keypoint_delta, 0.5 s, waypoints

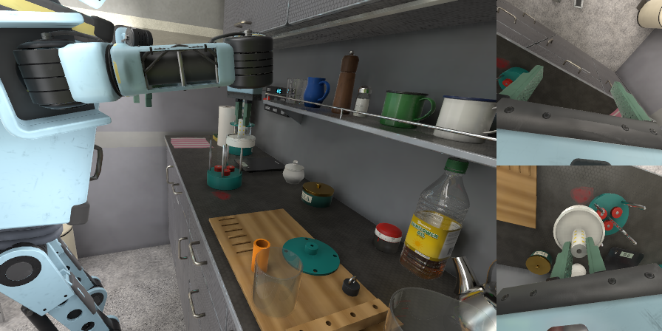R -9 140 861, 0 100 0, -76 0 65, 22. L -383 115 979, 0 100 0, -66 0 75, 110. Base. Camera 402, 3 32 95, 100 -8 0

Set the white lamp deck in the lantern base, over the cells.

R446486578485499518517499486 L500499499500500502500501502 B500500500
